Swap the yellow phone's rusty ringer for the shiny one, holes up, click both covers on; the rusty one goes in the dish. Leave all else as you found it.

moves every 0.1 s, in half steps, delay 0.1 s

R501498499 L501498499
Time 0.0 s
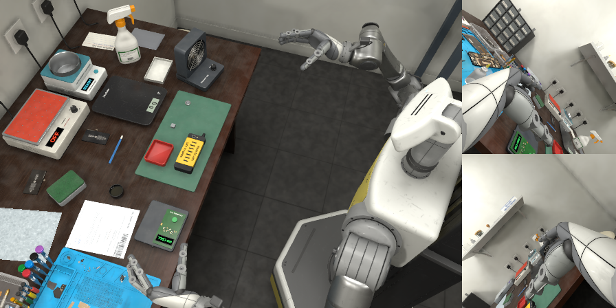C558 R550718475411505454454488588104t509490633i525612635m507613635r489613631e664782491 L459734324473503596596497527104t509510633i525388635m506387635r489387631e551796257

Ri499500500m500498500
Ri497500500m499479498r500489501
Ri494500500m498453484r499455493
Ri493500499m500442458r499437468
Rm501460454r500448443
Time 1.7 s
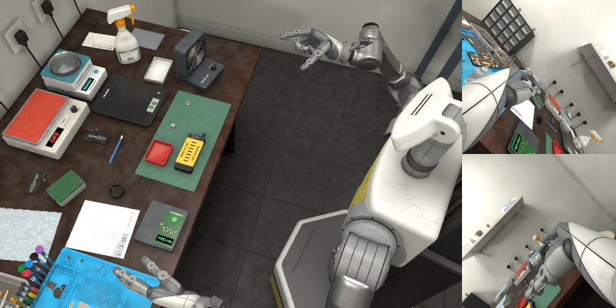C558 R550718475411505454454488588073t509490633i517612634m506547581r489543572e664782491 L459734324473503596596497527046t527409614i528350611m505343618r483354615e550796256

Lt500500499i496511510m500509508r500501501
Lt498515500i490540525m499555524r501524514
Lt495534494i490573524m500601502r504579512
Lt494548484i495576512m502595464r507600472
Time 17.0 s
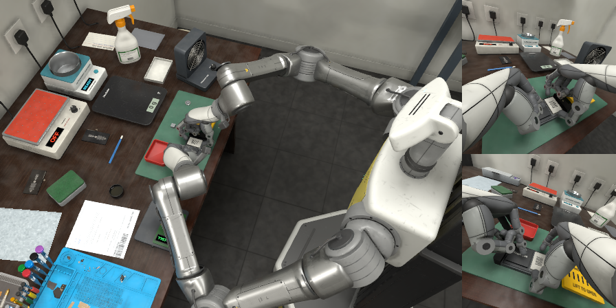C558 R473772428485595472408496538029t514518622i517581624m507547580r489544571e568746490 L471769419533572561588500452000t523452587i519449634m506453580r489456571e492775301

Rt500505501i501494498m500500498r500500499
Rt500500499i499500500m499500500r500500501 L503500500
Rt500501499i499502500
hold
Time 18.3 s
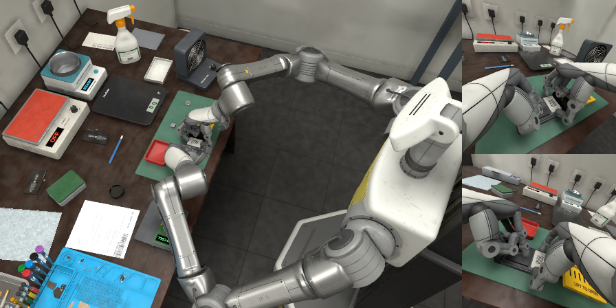C558 R473773428485595472407496538022t515524622i517577624m507547578r489544569e568747490 L471771420533572561588501452000t523452587i519450634m506453580r489456571e493776301

Rt500504499 L503506500i499497501
Rt500505499i501493498
Rt500506499m500500499
Rt500506499i501492498m500501498r500501498 Li499496501
Rt500507499i501490497m500500497r500501497
Rt500508499m500500497
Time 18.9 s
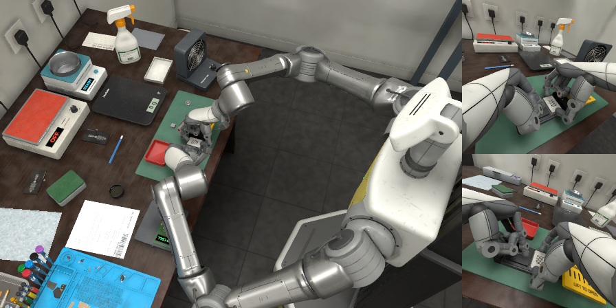C558 R474773428485595472407496537021t515524622i517577624m507547575r489544566e568747490 L471771420533572561588501452000t523452587i519450634m506453580r489456571e493776301

Rt501509498i502489496m500500497r500501497
Rt501510498i502488496m500500497r500501497 L503508500i499495502
Rt501510498m500500497r500501497 Li499494502
Rt501510498m500501497r500501498
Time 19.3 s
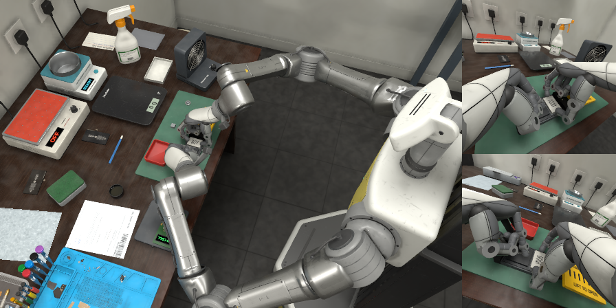C558 R474773428485595472407497537021t515524622i517577624m507547571r489545562e568747490 L471771420533572562588501452000t522452587i519450634m506453580r489456571e493776301

Rt501509498 L503510500i499494502
R501496499
hold
Rt501511497i502487495 L501512501499500499500i498493502
Rt501513497i503485495
R500496500499500499500t501515496i503483493
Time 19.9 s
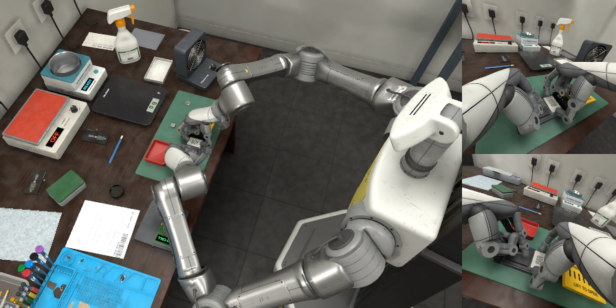C558 R474773428485595472407497537022t515524622i517577624m507548568r489546561e568747490 L471771420533571562588501452000t523452587i519450634m506453580r489456571e493776301

Rt501517495i503481492 Li498492502
R500494500500500497500t501518495i503480492 Li498491503
R501494501500500497500t502519494i504479491 L504514502
R501492501t502521494i504478491 Li498490503e508512506
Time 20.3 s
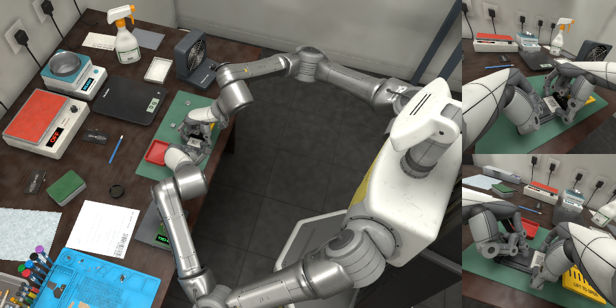C558 R473773428487595472407498537022t515524623i517576624m507548568r489546561e567746489 L471771420533571562588501452000t522452587i519451634m506453580r489456571e493776301

R501492501499500499500t502522493e496502496 Li498492502
R501492499497500497500t502522493i504477490e495504494
R501490499t502523492i504477489
Rt502523492 L503516500i498491503
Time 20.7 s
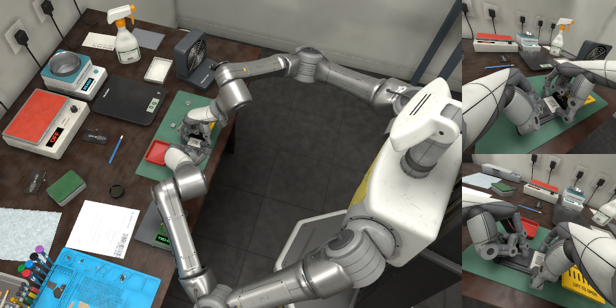C558 R473773428488595471407500538022t515524623i518576624m507548568r489546561e567747489 L471771420533571562588501452000t523452587i519450633m506453580r489456571e493777302

R501488499t502523492 Li497489504
Rt502523492
R501492501501500499500t502523492 Li498491503
R500500503t502518495i502482493m500501499r500501499 Li498490503
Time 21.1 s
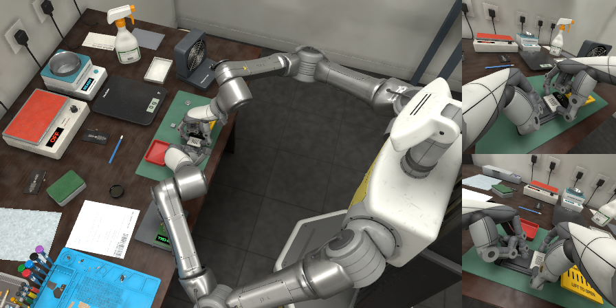C558 R474771428488595470407500538022t515524623i518576624m507548568r489546561e567746489 L471771420533571562588501452000t523452587i519450634m506453580r489456571e494777301

R501498501t501512497i500488495 Li497489503
R501496501t501511497i500489496
R500494500 Li497488503
hold
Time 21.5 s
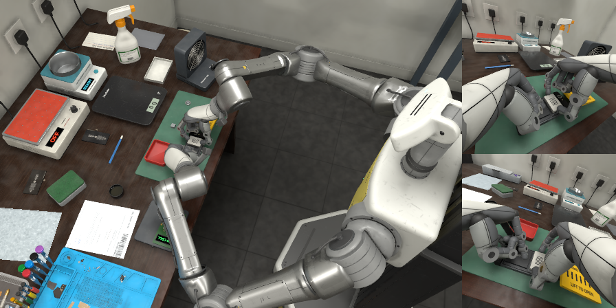C558 R474770428489595471407501538022t515524623i517576624m507549567r489547560e566745489 L471771420533571562588501452000t523452587i519451634m506453580r489456571e494777302

Li497487503
R501500501
hold
Li497486503
hold
Li497486503
R499502501 Li497485503
hold
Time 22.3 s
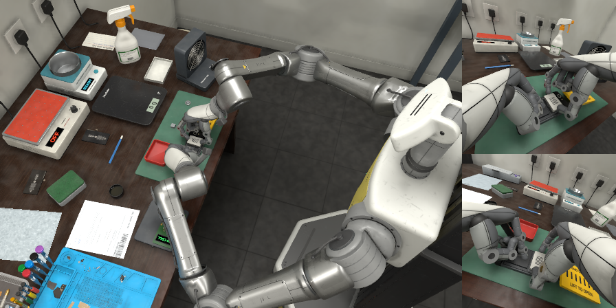C558 R474770428489595471407501538022t515524623i517576624m507549567r489547560e566745489 L471771420533571562588501452000t522452587i519450634m506453580r489456571e494777302

Li497485504
Li497484504
hold
hold
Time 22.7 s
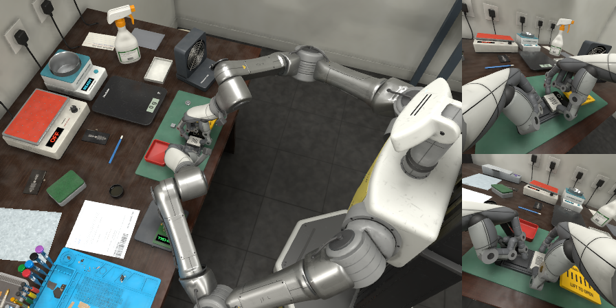C558 R473770428489595471407501538022t515524623i517576624m507549567r489547560e566745489 L471771420533571562588501452000t523452587i519449634m506453580r489456571e494777302

Li497487503
Li497488503
hold
R499496501 L503516503i497487503
R493486504 L503508503i497488503
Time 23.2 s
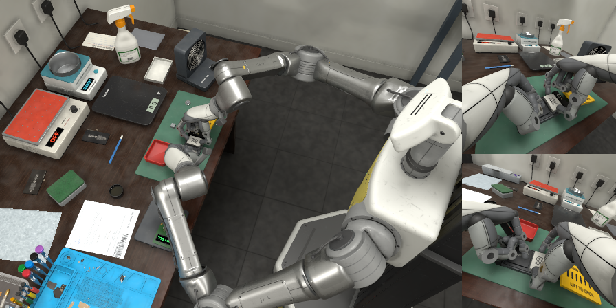C558 R473770428489595471407501538022t515524623i517576624m507549567r489547560e566745489 L471770420533571562588501452000t523452587i518447635m506453580r489456571e494777302

R481480509 L501498499
R454486520500500503500 L499484490500498500500
R430492530 L497470473503494500500i497489502
R420496534t502513496i502487495r500499500 L495458443507488496500i500505499
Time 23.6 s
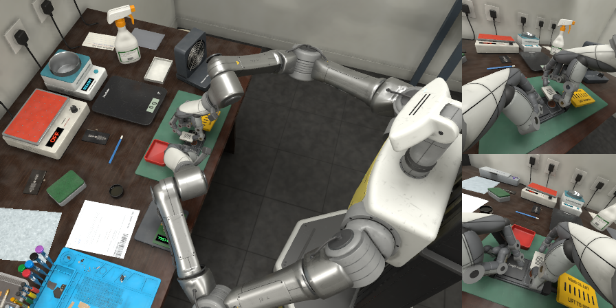C558 R465768431488595471407500538022t515524623i517576624m507549567r489547560e564743487 L470768418533571562588501453000t523452587i517436638m506453580r489456571e493776301

R423502534t502515496i503485494e468496464 L492454419512484495500i502511497e519496434
R442520525t502517495i503483493 L491452409513482496500i502511497e528500426
R464536516501502504500t502520494i503481492 L491452409513482496500i501506498e531498427
R484536509t502522493i503479490 L491454412513482494500e531496429
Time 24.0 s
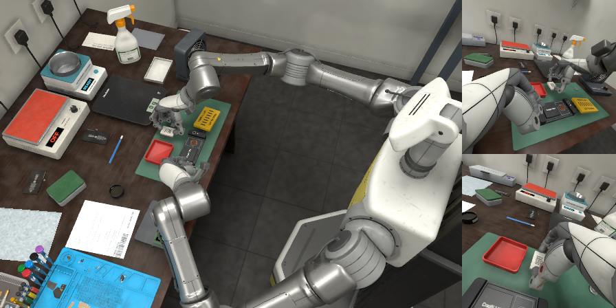C558 R451770437489595471407500538022t515524623i518576624m507549567r489546560e557741481 L468759401526565572594501465000t523452587i518446635m506453580r489456571e496775288

R497528505500500503500t503523493i504477490 L493458420513482494500e530496438
Rt502520494i503481492 L495468437510486496500i500501500e525498453
R503502500t502514496i502486495r500501500 L498478459506492497500
Rt502511497i502489496 L500488482
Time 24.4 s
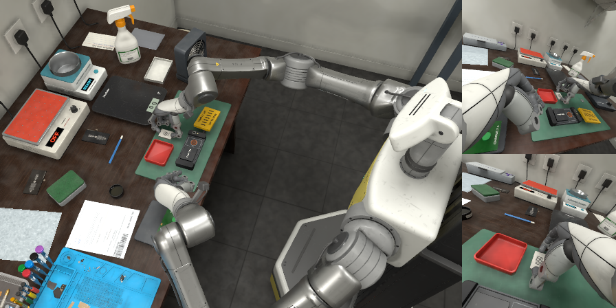C558 R449775438487595471407499538022t515524623i517576624m507549567r489546560e558744480 L466751386519558579597501476000t523452587i518448635m506453580r489456571e503774274

hold
hold
hold
hold
hold
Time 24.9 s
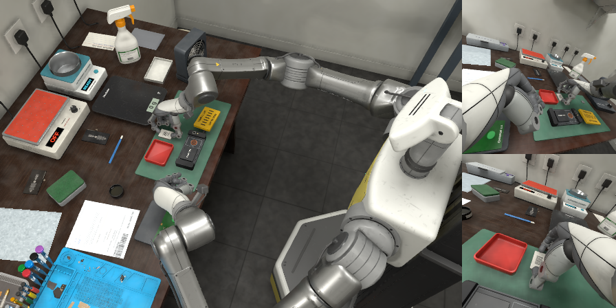C558 R449776438487595471407499538022t515524623i518576624m507549567r489547560e558744480 L466750385519557580597500476000t523452587i519448635m506453580r489456571e504773272

hold
R503496500
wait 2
R503500500t502510497i501490496
Rt501505499i500495498
Rt500499500i500501500
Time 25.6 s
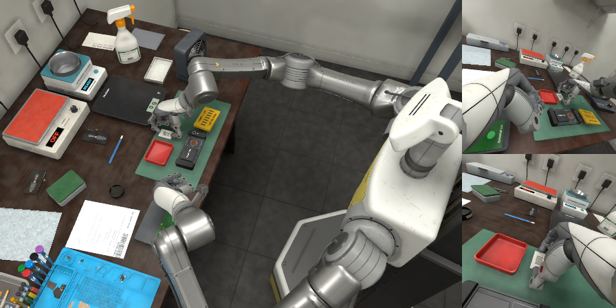C558 R449775438487595471407499538022t515524623i518576624m507549567r489547560e558744480 L466750385519557580597500476000t523452587i519448635m506453580r489456571e504773272

R503494500
R504476499t500499500
R510460499t500497500i500504500m500499503r500499503
R540460491499498501500t499495500i499506499m500498507r500497506
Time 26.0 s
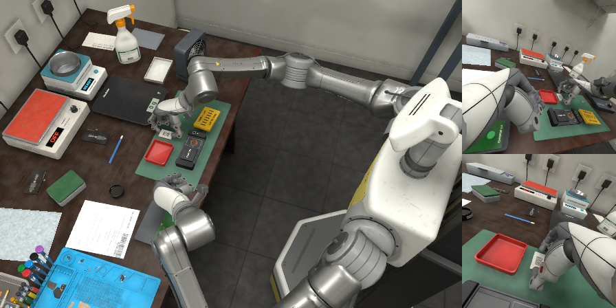C558 R449774438487595471407499538023t515523623i518576624m507549567r489547560e557743480 L466750385519557580597500476000t523452587i519448635m506453580r489456571e504773272

R572472481497496500500m500498508r500497507 L503498500
R591488475497494500500t500498500m500499508r500498507e542520538
R594498472496492498500m500500506r500499505
R579504477496492498500
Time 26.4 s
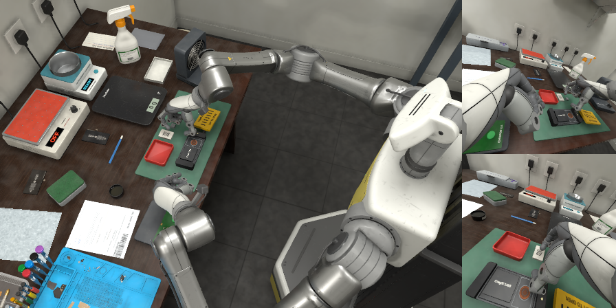C558 R462768434487594470407498536030t514519623i517582623m507547576r489544568e564743487 L466750385519557580597500476000t523452587i519448635m506453580r489456571e504773272

R556504485r500500502
R530500492
hold
hold
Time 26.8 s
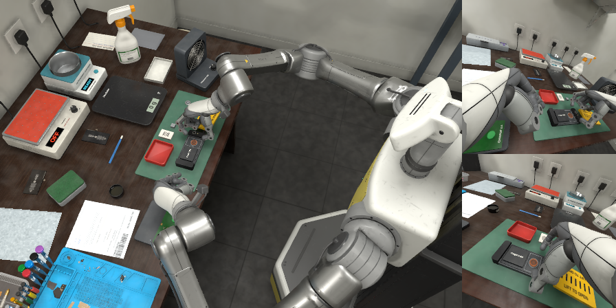C558 R474768430488594468405499533029t514519623i517582623m507547580r489544571e570746492 L466750385519557580597500476000t523452587i519448635m506453580r489456571e504773272

R503500500
hold
hold
R500502500500498500500t500503499i500497500
R497504497t501504499i501495500
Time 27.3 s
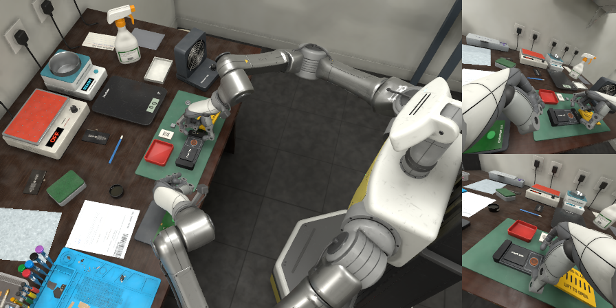C558 R474768430489594468405500532029t514519623i517582623m507547580r489544571e570746492 L466750385519557580597500476000t523452587i519448635m506453580r489456571e504773272

R496508496500498500500t501504500
R495512494500496500500t500503500i500495500
R499514496t500503500i500495500
R501512499t501504500
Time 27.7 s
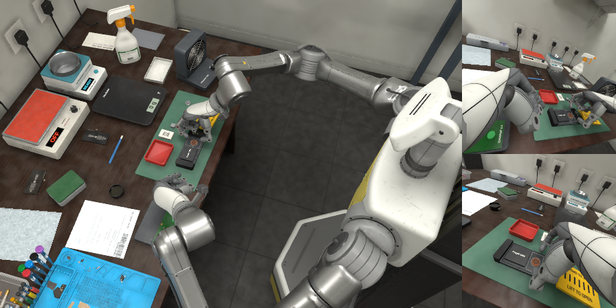C558 R473771429490594468405500530022t515523622i517577623m507547580r489544571e569747491 L466750385519557580597500476000t523452587i519448635m506453580r489456571e504773272

R503510500
R501508499t500504500i501495499r500500499
Rt500501500i500500501r501500500
Rt500501500i500501500
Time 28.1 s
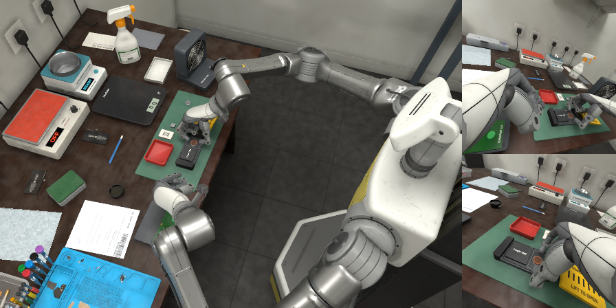C558 R473773429490594467405500530016t516527622i518572623m507547580r489544571e569748490 L466750385519557580597500476000t523452587i519448635m506453580r489456571e504773272

hold
Ri500501500
Rt500501500i500498500r499500500
Rt500504500i500496500
Rt501504500i501495500
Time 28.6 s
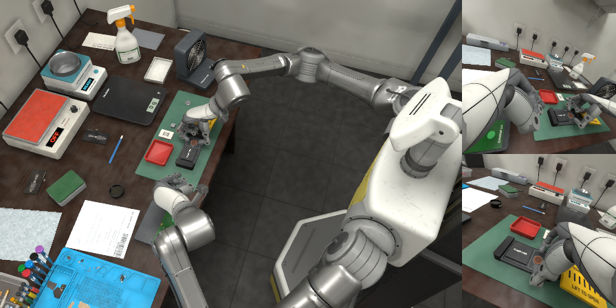C558 R473773429490594467405500530015t516528622i518573623m507547580r490544571e569748490 L466750385519557580597500476000t523452587i519448635m506453580r489456571e504773272

Rt501504500i501495500
Rt501504500i501495500
Rt501504500i500495500
Rt501504500i500495500
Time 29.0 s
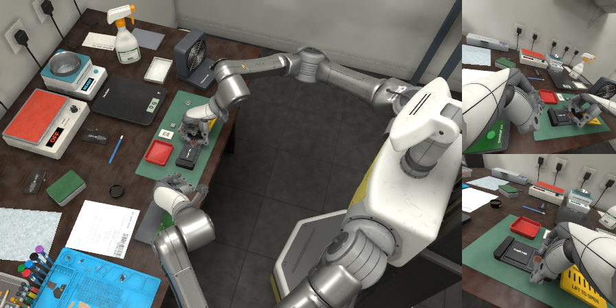C558 R473773429490594467405500530007t517533622i519567624m507547580r489543571e569748490 L466750385519557580597500476000t523452587i519448635m506453580r489456571e504773272

Rt501504500i500495500
Rt500501500i500498499
Rt500505498i501495497m500500499r500500499
Rt501508497i502491495m500500496r500500497
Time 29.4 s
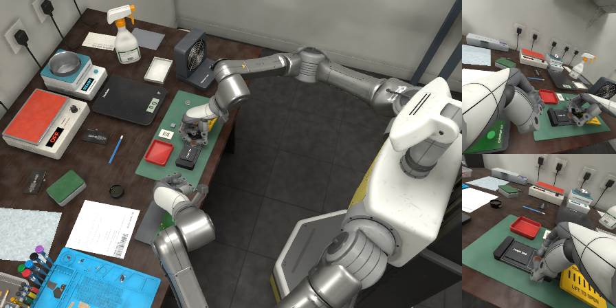C558 R473773429490594467405500530004t517536623i518565625m507547580r489543571e569748490 L466750385519557580597500476000t523452587i519448635m506453580r489456571e504773272

Rt501510497i502490495
Rt501510497i502489495m500500497r500500497
R503496500t501510497m500500497r500500497
R503492500t501510497m500500497r500500497
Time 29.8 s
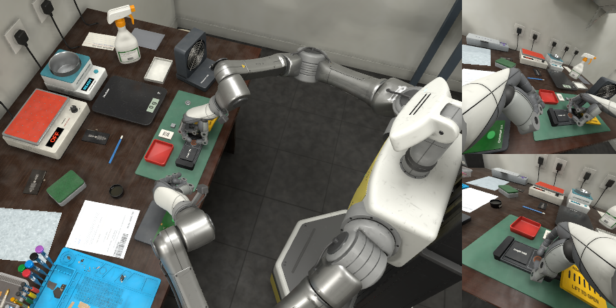C558 R473773429490594467405500530004t517536622i519565624m507547576r489544568e569748490 L466750385519557580597500476000t523452587i519448635m506453580r489456571e504773272

R503488500t501510496m500500497r500501497
R501484501t501510496m500500497r500501497
R501482501
R503482500t501511496m500500497r500501497
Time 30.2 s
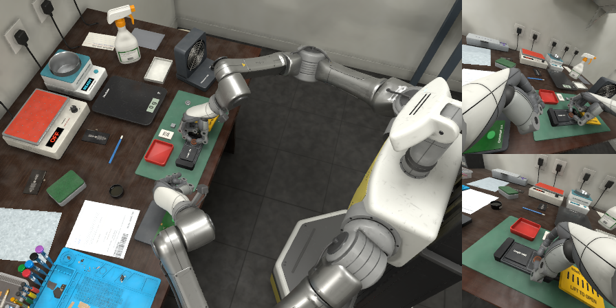C558 R473771429490594467405500530004t517535622i519564624m507547572r489544564e569747491 L466750385519557580597500476000t523452587i519448635m506453580r489456571e504773272

R503488500
hold
Rt501510496m500501498r500501499
hold
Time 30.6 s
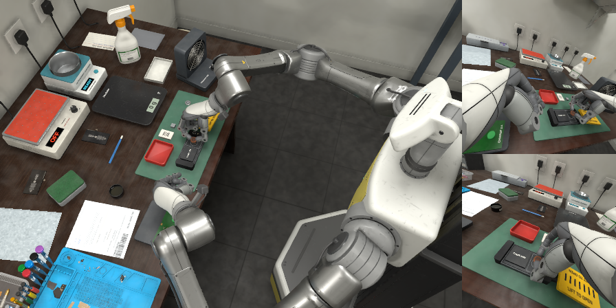C558 R473769429490594468405500530004t517536622i519564624m507547569r489545561e569745491 L466750385519557580597500476000t523452587i519448635m506453580r489456571e504773272

hold
R497492497500504500500e488500489
R488486495501508499500e480494483
R472488490503516495500e463482471
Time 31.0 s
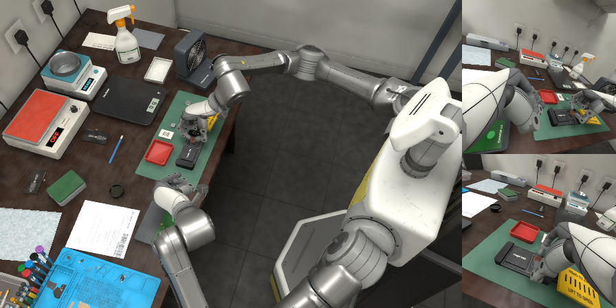C558 R472768428490594468405500532004t517536622i519564624m507548567r489546561e568746490 L466750385519557580597500476000t523452587i519448635m506453580r489456571e504773272

R460494485506524492500e450478456
R453500481506528492500e443476446
R449500479507530493500
R449500479507530493500
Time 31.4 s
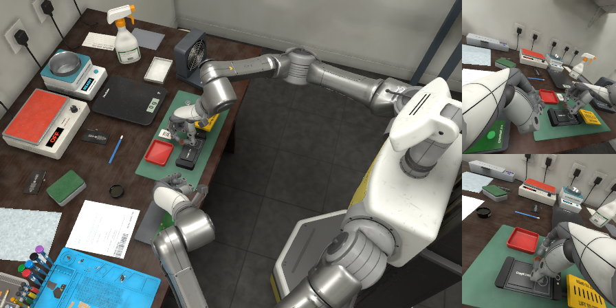C558 R463768425490596473412505548004t517536622i519564624m507548567r489546561e558741482 L466750384519557580597500476000t523452587i519448635m506453580r489456571e504773272

R450498480507530493500
R451498482509530492500
R454498482507528493500
R465500485506522495500
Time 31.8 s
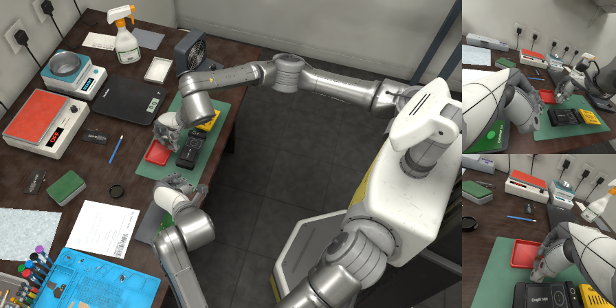C558 R451768421491598480425507566004t517536622i519564624m507548567r489546561e547733467 L466750385519557580597500476000t523452587i519448635m506453580r489456571e504773272

R478500490504514496500
R489496497503508500500
hold
hold
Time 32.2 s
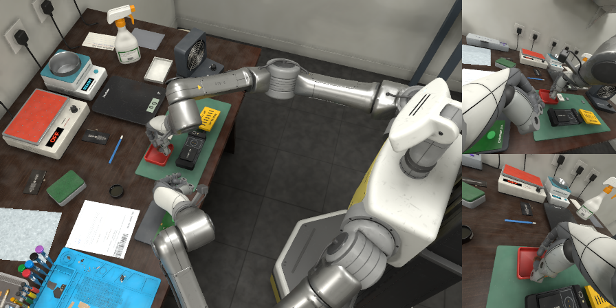C558 R447768419492598483432507573004t517536622i519564624m507548567r489546561e541729457 L466750385519557580597500476000t523452587i519448635m506453580r489456571e504773272

hold
R503510497e499494499
R503520497e500496500
R503520500e501500501
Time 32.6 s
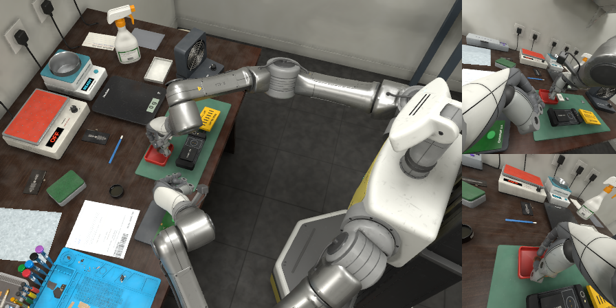C558 R447770419492598483432507573004t517536622i519564624m507548567r489546561e541728457 L466750385519557580597500476000t523452587i519448635m506453580r489456571e504773272

R503518500e501504499
Re500502497
R503502500
hold
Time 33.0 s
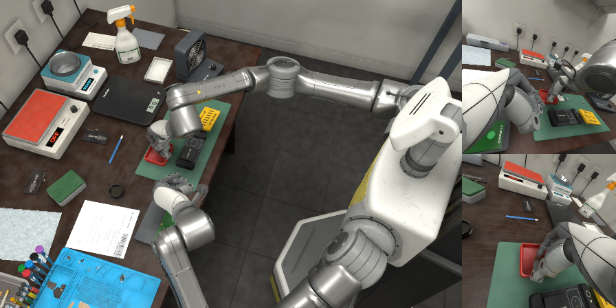C558 R447773419492598483432507573004t517536622i519564624m507548567r489546561e542728458 L466750385519557580597500476000t523452587i519448635m506453580r489456571e504773272

hold
R503498500t501508498i501492497
Rt500503499i500497499
Rt500499500i500501500
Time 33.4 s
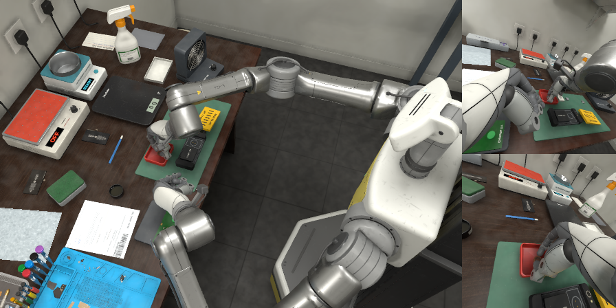C558 R447774419492598483432507573004t517536622i519564624m507548567r489546561e542728458 L466750385519557580597500476000t523452587i519448635m506453580r489456571e504773272

R504494502
R504478502t500498500i500502500
R505464509499498501500t499496500i499504500m500499504r500499503
R519468539497496503500t499493500i499507499m500499506r500499506
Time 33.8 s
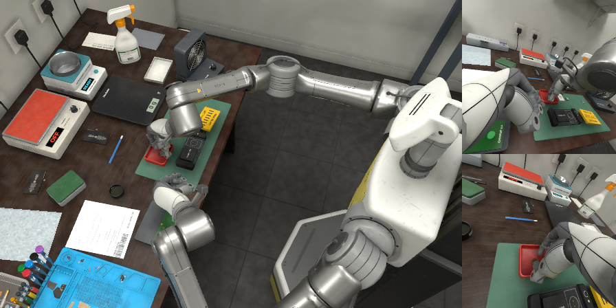C558 R447771419492598483432507573007t517534622i519566624m507548568r489546561e542728458 L466750385519557580597500476000t523452587i519448635m506453580r489456571e504773272

R533482573497494505500i499507499m500501508r500499506
R539494594497492508500m500500507r500499506
R540500596494492508500t500499500m500500506r500499505e560528588
R542500594495492507500r500499504e560526578
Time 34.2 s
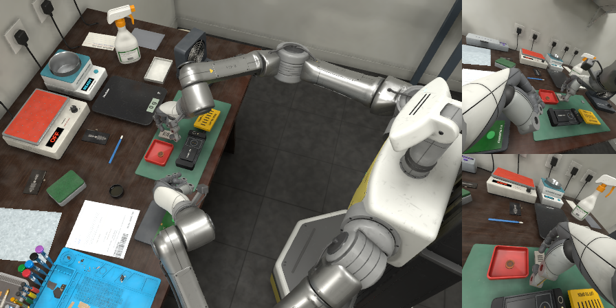C558 R453768435488597481428505569016t516528622i517574623m507547577r489544568e549728473 L466750385519557580597500476000t523452587i519448635m506453580r489456571e504773272

R540500596495492507500e563522573
R540500596495492507500m500500501e566520567
R540500596495492510500e570522563
R540500593495492510500e569520556
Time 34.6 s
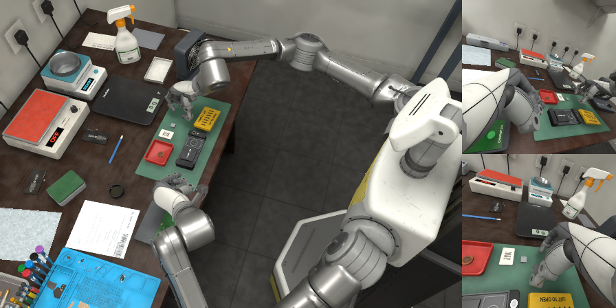C558 R461768455483596476424503565016t516528622i517574623m507547580r489544571e564733490 L466750385519557580597500476000t523452587i519448635m506453580r489456571e504773272

R539502588495494507500e567520547
R530500570497496505500
R520500549498496504500
R511500525
